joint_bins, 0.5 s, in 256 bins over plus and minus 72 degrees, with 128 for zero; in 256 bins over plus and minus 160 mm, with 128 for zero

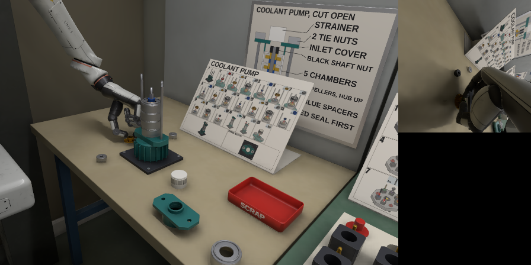R joints -26 27 117 -78 65 75, 544 49 17, -24 -40 -88, 85 -53 1, 4, tips 24 47 155, 26 82 157, 9 63 97, -14 59 87, -30 57 78. Torso joints 437. Base. Camera 46 -711 457, 68 61 -41, 69 -72 7

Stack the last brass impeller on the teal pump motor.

132 115 126 133 135 108 0 128 130 127 128 127 127 128 128 125 128 128 126 129 129 126 128 128 128 128
